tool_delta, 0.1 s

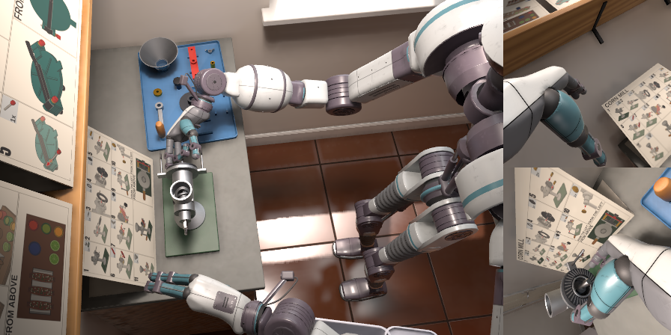R -192 1195 609, 10 -1 -100, -70 71 -8, 65, tips 21 0 153, 21 116 155, 9 55 93. L -142 1009 203, -62 77 17, 74 64 -20, 119, tips 21 14 152, 30 -130 154, 6 -130 154. Base. Camera 2225, 0 90 44, 100 0 0

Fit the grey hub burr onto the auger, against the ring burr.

R500500482500500500499t500500500i500501500m500500500 L500500500t500500500i500500500m500500500 B500500500
